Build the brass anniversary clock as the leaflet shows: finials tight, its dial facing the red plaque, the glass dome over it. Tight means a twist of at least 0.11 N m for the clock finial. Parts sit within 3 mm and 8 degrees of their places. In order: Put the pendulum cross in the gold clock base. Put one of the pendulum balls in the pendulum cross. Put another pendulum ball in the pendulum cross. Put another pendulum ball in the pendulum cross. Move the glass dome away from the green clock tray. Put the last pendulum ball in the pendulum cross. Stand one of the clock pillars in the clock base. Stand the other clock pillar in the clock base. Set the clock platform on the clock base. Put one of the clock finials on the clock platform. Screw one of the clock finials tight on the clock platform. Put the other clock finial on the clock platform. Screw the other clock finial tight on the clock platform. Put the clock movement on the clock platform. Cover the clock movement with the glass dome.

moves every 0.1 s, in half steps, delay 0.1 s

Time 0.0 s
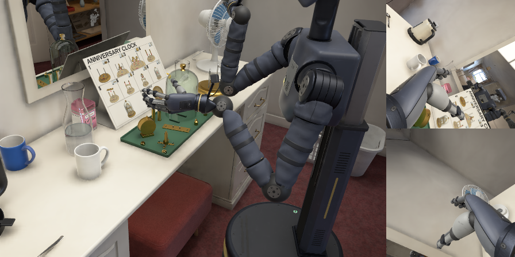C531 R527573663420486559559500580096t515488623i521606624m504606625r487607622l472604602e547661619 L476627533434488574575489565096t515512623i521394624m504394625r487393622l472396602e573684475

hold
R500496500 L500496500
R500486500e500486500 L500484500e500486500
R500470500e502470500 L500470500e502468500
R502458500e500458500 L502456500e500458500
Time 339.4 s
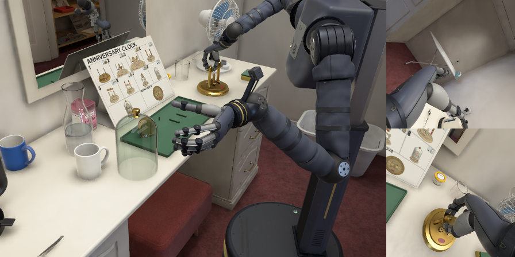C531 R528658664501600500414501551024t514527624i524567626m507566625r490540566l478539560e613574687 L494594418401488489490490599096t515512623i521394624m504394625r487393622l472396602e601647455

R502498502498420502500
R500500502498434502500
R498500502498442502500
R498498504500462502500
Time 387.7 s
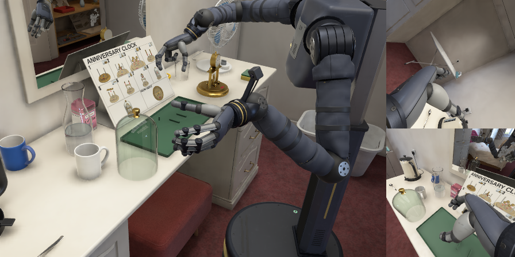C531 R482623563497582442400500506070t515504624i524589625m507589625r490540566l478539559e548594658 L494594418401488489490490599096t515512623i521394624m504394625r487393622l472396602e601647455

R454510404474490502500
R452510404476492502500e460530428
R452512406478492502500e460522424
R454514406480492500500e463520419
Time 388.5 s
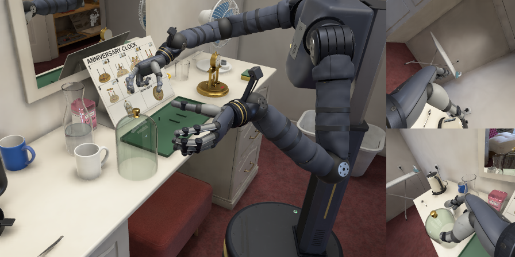C531 R463627522506559419400500493070t515504624i524589625m507589625r490540566l478539559e532602625 L494594418401488489490490599096t515512623i521394624m504394625r487393622l472396602e601647455

R477506460
R488504481
hold
hold
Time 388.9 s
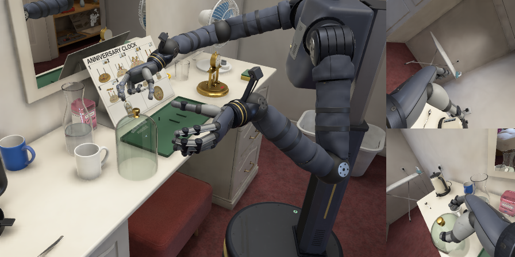C531 R459628514507558419400501492070t515504624i524589625m507589625r490540566l478539559e531602619 L494594418401488489490490599096t515512623i521394624m504394625r487393622l472396602e601647455

hold
hold
hold
Rt500499500i499502500m499497500
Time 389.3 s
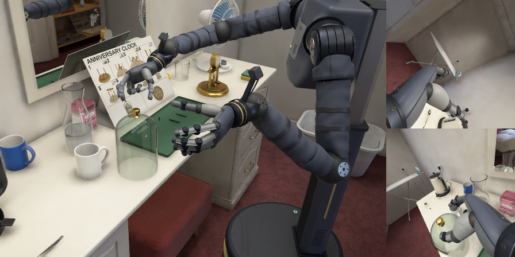C531 R459628515507558419400501492070t515504624i524589625m507589625r490540566l478539559e531602619 L494594418401488489490490599096t515512623i521394624m504394625r487393622l472396602e601647455

Rt500494501i497507501m499480493
Rt500489500i494512500m499463476
Rt500486499i493512499m500460461
Rt500489498i494509498m500475458
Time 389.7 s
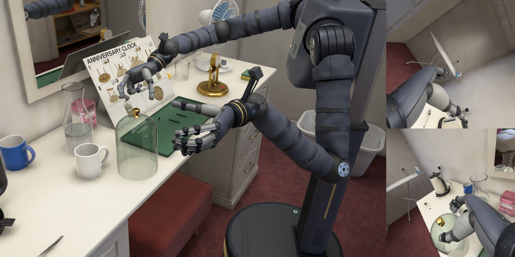C531 R459628515507558419400501492069t515496625i520600626m506560610r490540566l478539559e531602619 L494594418401488489490490599096t515512623i521394624m504394625r487393622l472396602e601647455

Ri498504498m500490477
Ri498502499m501497491
Rm500500496
hold
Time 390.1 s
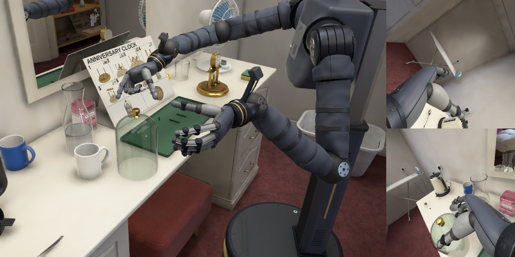C531 R459628515507558419400501492072t515487623i515606624m506543578r490540566l478539559e531602619 L494594418401488489490490599096t515512623i521394624m504394625r487393622l472396602e601647455

Rt500504501i500490502m500501497
R500502496t500512502i500483502
R501506492t500512501i500484501
R503508490t500513500i500488500
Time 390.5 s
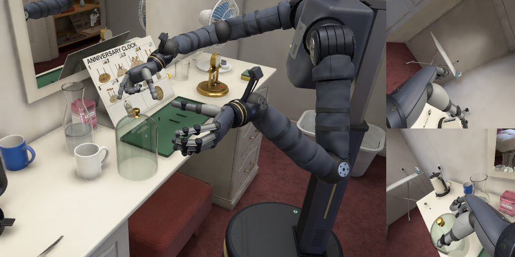C531 R459629514507558419400501492055t515497625i515590626m506544575r490540566l478539559e531602618 L494594418401488489490490599096t515512623i521394624m504394625r487393622l472396602e601647455

R501508490t500510500i500489500
R501508490t500512500i500488500
R501510490t500513500i500489500
R501508492t500511500i500495500
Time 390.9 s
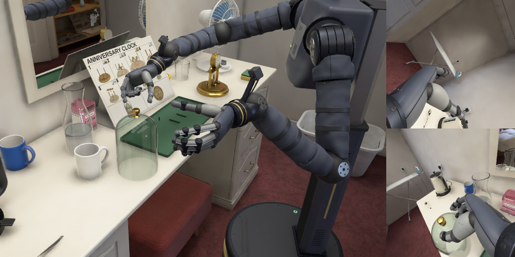C531 R459630512507558419400501492037t515509625i515578625m506544575r490540566l478539559e531604616 L494594418401488489490490599096t515512623i521394624m504394625r487393622l472396602e601647455

R501504494t501500500i500499500
Rt501506499i501490498m500500498r500500499
Rt500501500i500498500m500500499r499500500
R500500500t500504500r500500501
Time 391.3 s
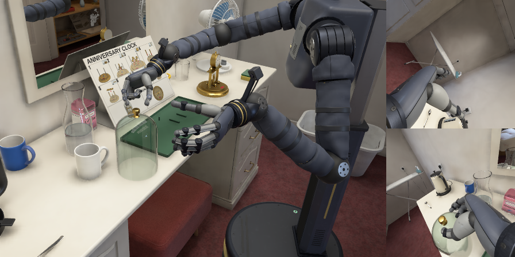C531 R459631511507558419400501492026t516517624i516571625m506544574r490540566l478539559e531604615 L494594418401488489490490599096t515512623i521394624m504394625r487393622l472396602e601647455

Rt500506500i500496500r500501500
R500502498498500500500t500503500i500501500m500500501r501500500
R503508490
R504516480498500502500t499499500i499504500
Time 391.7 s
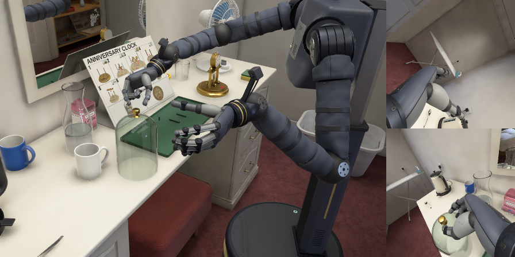C531 R459632510507557418400501492021t516521624i516571625m506544574r490540566l478539559e531605614 L494594418401488489490490599096t515512623i521394624m504394625r487393622l472396602e601647455

R502520474r499500500
R502522476
R502516482
R501510488
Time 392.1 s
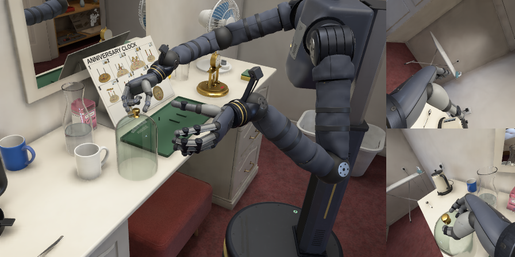C531 R460636505506557418400500492023t515520624i515574625m506544574r490540566l478539559e532607609 L494594418401488489490490599096t515512623i521394624m504394625r487393622l472396602e601647455

R501506492
hold
hold
Rt500504500i500497500
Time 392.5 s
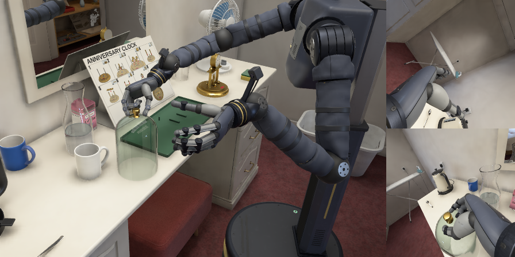C531 R460637504506557418400500492023t515521624i515573625m506544574r490540566l478539559e532607608 L494594418401488489490490599096t515512623i521394624m504394625r487393622l472396602e601647455

Rt500505500i500496500
Rt500505500i500496500
Rt500504500i500496500
Rt500504500i500496500
Rt500504500i500496500
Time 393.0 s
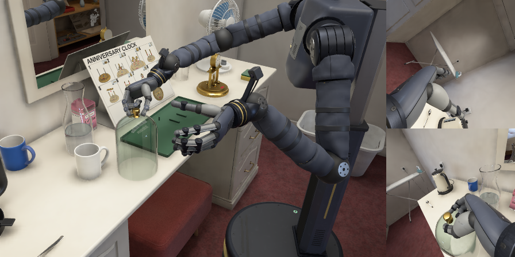C531 R460637504506557418400500492014t515527624i515569625m506544574r490540566l478539559e532607608 L494594418401488489490490599096t515512623i521394624m504394625r487393622l472396602e601647455

Rt500504500i500496500
Rt500504500i500496500
Rt500504500i500496500
R500500500t500504500i500495500
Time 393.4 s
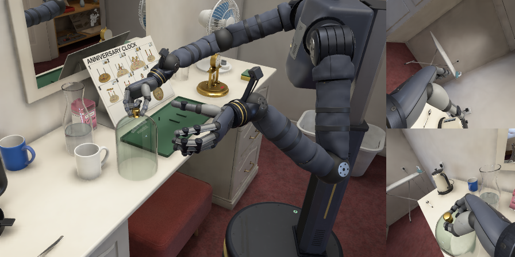C531 R460637504506557418400500492008t515531624i515564625m506544574r490540566l478539559e532607608 L494594418401488489490490599096t515512623i521394624m504394625r487393622l472396602e601647455

Rt500499500i500495500
Ri500495500
Rt500503499i500498499
Rt501508498i501495498m500500498r500500498l501500499
Rt501507499i501497499m500500497r500500497l501500497
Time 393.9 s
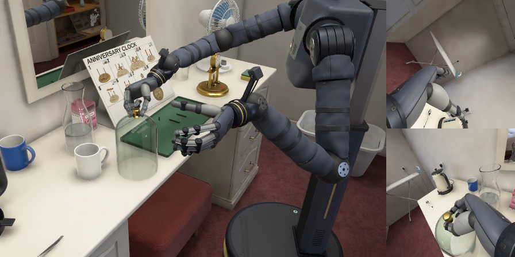C531 R460637504506557418400500492005t515532624i516560625m506544574r490540566l479539559e532607608 L494594418401488489490490599096t515512623i521394624m504394625r487393622l472396602e601647455

Rt501505499
Ri500496499m500500497r500500497
Rt500503499m500500497r500501498l500501498
Rm500500497r500501498
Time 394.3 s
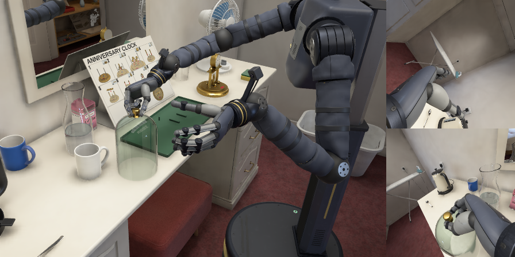C531 R460637504506557418400500492004t515533624i516560625m506544569r490541561l478540555e532607608 L494594418401488489490490599096t515512623i521394624m504394625r487393622l472396602e601647455

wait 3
Rt501508498i501493498m500500499r500501499
R502496500t501513497i502488496m500500498r500501498l500500498
R502494500t501514496i502487495m500500497r500501497
R500490500i502486495m500500497l500501498
R500484502t502516495i503483494m500500497r500501497l500501498
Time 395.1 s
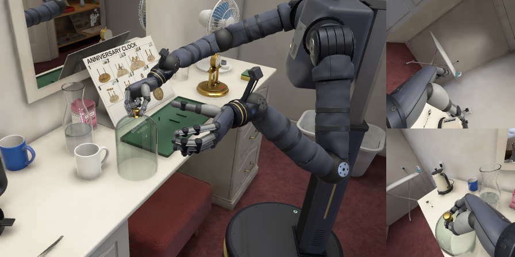C531 R460637504506557418400500492002t514534624i516559625m506544566r490542559l478540553e532607608 L494594418401488489490490599096t515512623i521394624m504394625r487393622l472396602e601647455

R502478502t503514495i503486495
R502476500t504517494i503484494m500501498e494484505
R500474500t504520493i503481492r500501499l500500499
R500482500t504522491i503478490
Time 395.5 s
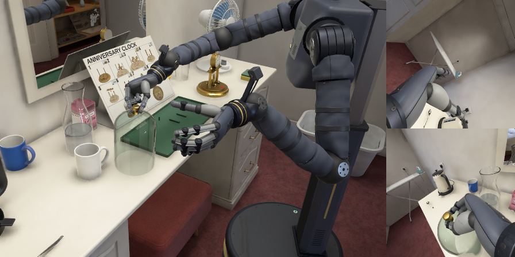C531 R460633504506557418400500492001t514535624i517558625m506545563r490542557l478541552e531605609 L494594418401488489490490599096t515512623i521394624m504394625r487393622l472396602e601647455

R502490502t505525489i504475488
Rt505528487i505473486
Rt505527488
R502496502
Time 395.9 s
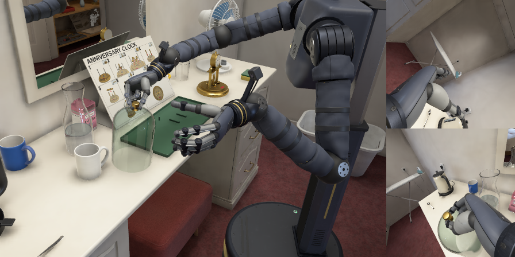C531 R460631504506557418400500492000t513537623i517558625m506545563r490543556l478541551e530604610 L494594418401488489490490599096t515512623i521394624m504394625r487393622l472396602e601647455

R507486513
R512476529
R512466551500504500500
R514460569500506500500
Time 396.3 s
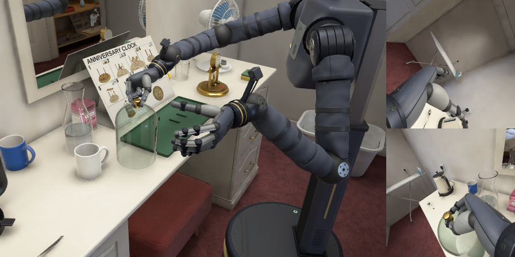C531 R462627510505557418400500494001t514536623i517558625m506545563r490543556l478541551e531604616 L494594417401488489490490599096t515512623i521394624m504394625r487393622l472396602e601647455

R517452584498508500500
R518448592498510500500e521490586
R520446594498514500500e525486586
R522444594498514500500e529486583
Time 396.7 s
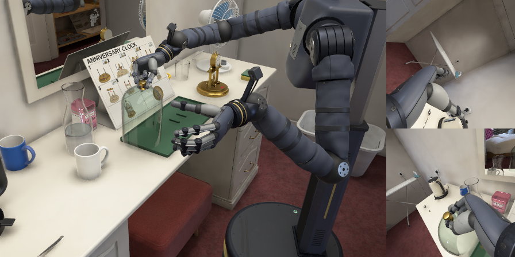C531 R465617529498556417400500502000t514536623i517558625m506545563r490543556l478541551e536603634 L494594418401488489491490599096t515512623i521394624m504394625r487393622l472396602e601647455

R524444592498514500500e534486577
R524444592496516500500t507527488i505473487e536480575
R526444593496518498500e540480574
R528446593498518498500e542482568
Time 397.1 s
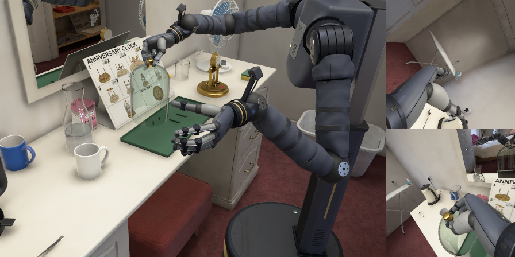C531 R469607546489554416401500513000t514536623i516558625m506545563r490543556l478541551e544600651 L494594418401488489490490599096t515512623i521394624m504394625r487393622l472396602e601647455

R530446593498518500500e547480566
R532448593496518500500e551476565
R534448593496520500500e555474563
R534450593496520500500e559470561
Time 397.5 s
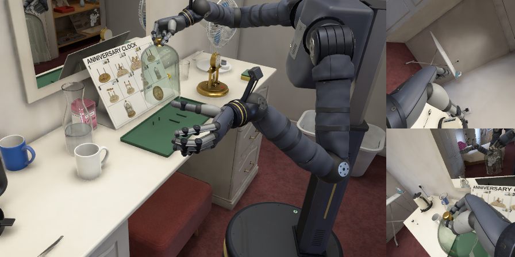C531 R475595566477552417404501527000t516536624i516558625m506545563r490543556l478541551e555595665 L494594418401488489491490599096t515512623i521394624m504394625r487393622l472396602e601647455

R536452593496520500500
R538454594496520500500
R542458594496520500500
R544462594498520500500
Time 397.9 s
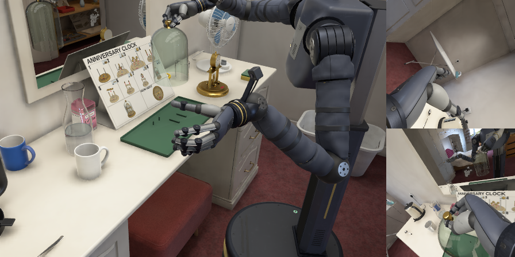C531 R483585587465549420409502542000t516536624i516558625m506545563r490543556l478541551e570589677 L494594418401488489491490599096t515512623i521394624m504394625r487393622l472396602e601647455

R546464594498522500500
R546468594496522500500
R548472594496520502500
R552476595496520502500
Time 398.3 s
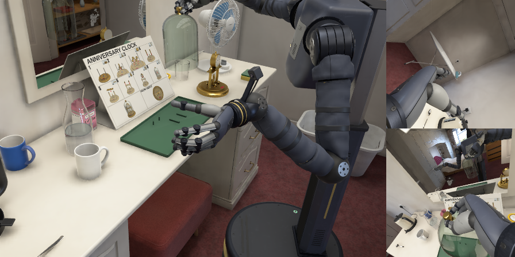C531 R492578607452547426417502556000t516537623i516557625m506545563r490543556l478541551e592581685 L494594418401488489491490599096t515512623i521394624m504394625r487393622l472396602e601647455

R554478595498520502500
R556482593498518500500t503523489
R558490591498518500500e632432485
R559494589498518502500i505477488e631440473
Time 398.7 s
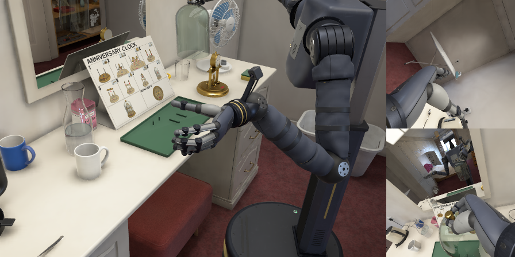C531 R505575630440545434427503568000t517540622i516556624m506545563r490543556l478541551e620567686 L494594418401488489491490599096t515512623i521394624m504394625r487393622l472396602e601647455

R560498591498518502500e628446461
R563504590498516502500e615444448
R563512588498516500500e603450443
R563514586498514500500
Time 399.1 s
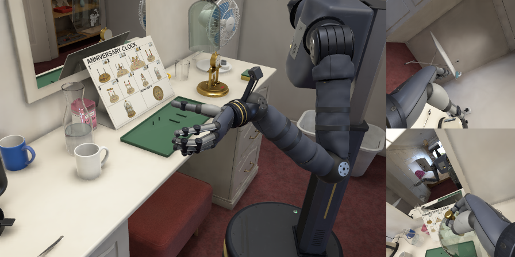C531 R517575648432543440435503576000t517539622i516556624m506545563r490543556l478541551e646555675 L494594418401488489490490599096t515512623i521394624m504394625r487393622l472396602e601647455

R560516579498512500500
R556520573498512500500e553462448
R547520562500508500500e543500468
R538516551500506500500e540538483
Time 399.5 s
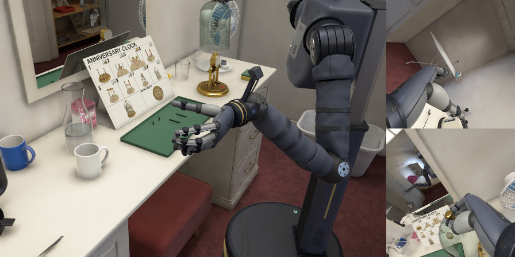C531 R530580666426542447443504582000t517539622i516556624m506545563r490543556l478541551e659549664 L494594418401488489490490599096t515512623i521394624m504394625r487393622l472396602e601647455

R527518534500502500500e529554494
R520518522e516546497
R509510509e508524499
Re502508500
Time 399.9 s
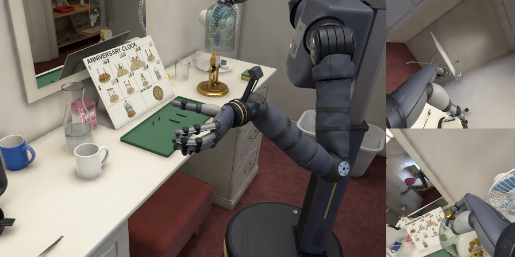C531 R534583672426541447444504583000t517539622i516556624m506545563r490543556l478541551e663558663 L494594418401488489490490599096t515512623i521394624m504394625r487393622l472396602e601647455

R500496498t501523490i505476488
hold
R502500500
R500508498502500502500
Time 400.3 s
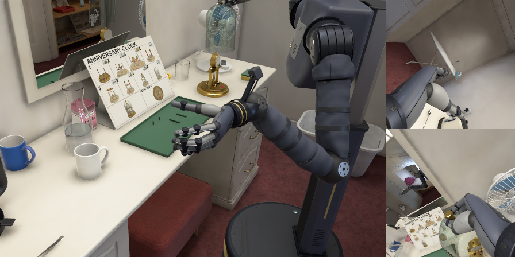C531 R534583672426542447444504583000t517539623i516556624m506545563r490543556l478541551e663559663 L494594418401488489490490599096t515512623i521394624m504394625r487393622l472396602e601647455

R496520496506500504500e492470499
R495528492509500507500e476428498
R493532491509500507500e460410501
R495532494508500505500e459436505
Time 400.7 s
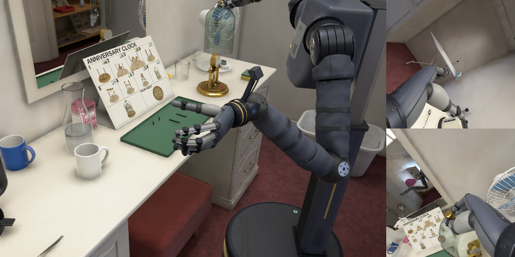C531 R533589671424541449443497582000t517539623i516556624m506545563r490543556l478541551e658546663 L494594418401488489490490599096t515512623i521394624m504394625r487393622l472396602e601647455

R498534500e471470510
R502528500e485492509
R504520500e489498507
R502510498
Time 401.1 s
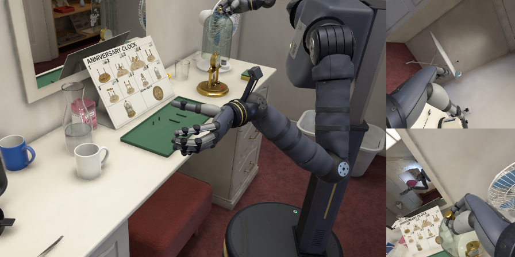C531 R533595671424542451444495583000t517539623i516556624m506545563r490543556l478541551e653542665 L494594418401488489490490599096t515512623i521394624m504394625r487393622l472396602e601647455

hold
Rt500523490
hold
R502500500
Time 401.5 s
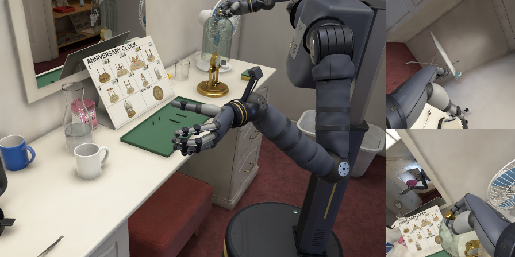C531 R533596671424542451444495583000t517539623i516556624m506545563r490543556l478541551e653542665 L494594418401488489490490599096t515512623i521394624m504394625r487393622l472396602e601647455

R500512500502500500500
R498526498502500498500
R498538498502500498500
R498542498502500498500
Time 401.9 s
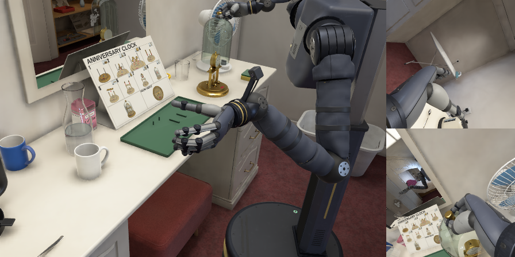C531 R533600671424543451444495583000t517539623i516556624m506545563r490543556l478541551e649542668 L494594418401488489490490599096t515512623i521394624m504394625r487393622l472396602e601647455

R500542498
R502544498
R502542498
R500542498
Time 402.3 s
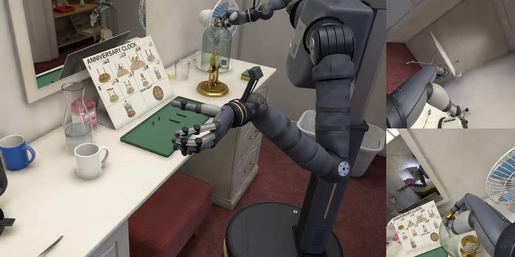C531 R533611670424543451444494583000t517539623i516556624m506545563r490543556l478541551e644545672 L494594418401488489490490599096t515512623i521394624m504394625r487393622l472396602e601647455

R500544500t499523490
R502544500
R502544500
R500542500
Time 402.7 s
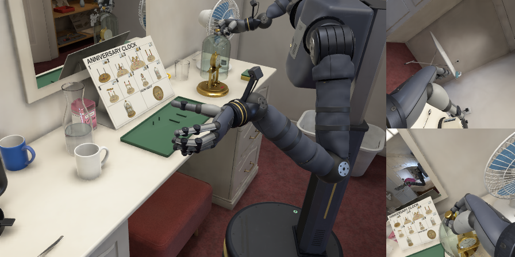C531 R533621671424543451444494583000t517539623i516556624m506545563r490543556l478541551e639549676 L494594418401488489490490599096t515512623i521394624m504394625r487393622l472396602e601647455

R500536498
R502526498
R502514498
hold
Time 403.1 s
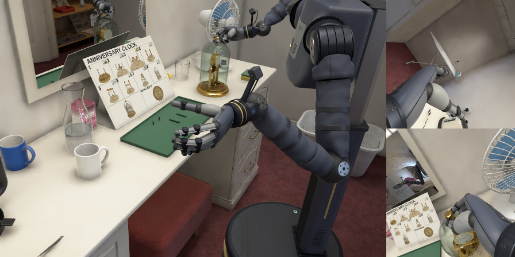C531 R532628670424543451444494583000t517539623i516556624m506545563r490543556l478541551e636553679 L494594418401488489490490599096t515512623i521394624m504394625r487393622l472396602e601647455

hold
hold
R500500500
R500504500
R500508500t498523489i505475487
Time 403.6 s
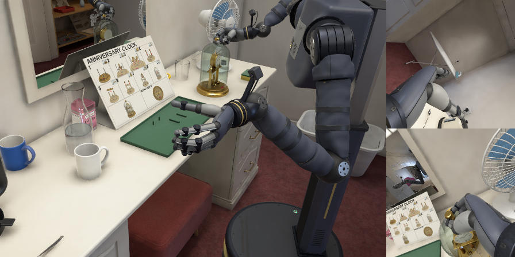C531 R532628670424543451444495583000t517539623i516556624m506545563r490543556l478541551e635553679 L494594418401488489490490599096t515512623i521394624m504394625r487393622l472396602e601647455

R500508500
R500506498
R500506498
R502506498
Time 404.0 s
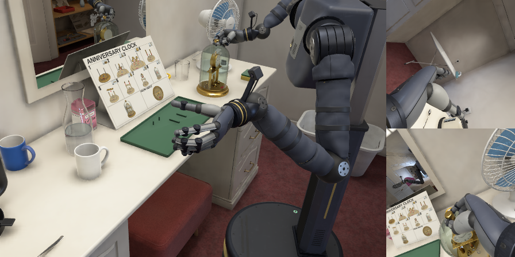C531 R532630670424543451444494583000t517539623i516556624m506545563r490543556l478541551e634554680 L494594418401488489490490599096t515512623i521394624m504394625r487393622l472396602e601647455

R502506500
R502508500
R500506500
hold
